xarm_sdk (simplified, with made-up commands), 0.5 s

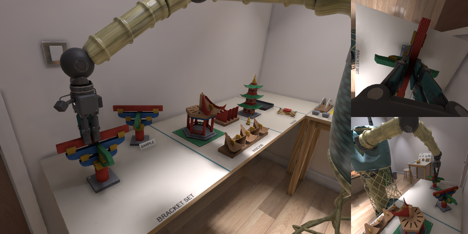R 794 -50 197, -1 0 -100, 90 -43 0, 15. Camera 329 357 502, 35 -86 -38, -92 -38 3
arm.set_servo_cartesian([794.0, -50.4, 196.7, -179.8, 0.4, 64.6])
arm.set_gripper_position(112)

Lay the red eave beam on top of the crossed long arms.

arm.set_servo_cartesian([793.5, -49.8, 193.7, -179.8, 0.3, 64.7])
arm.set_gripper_position(89)
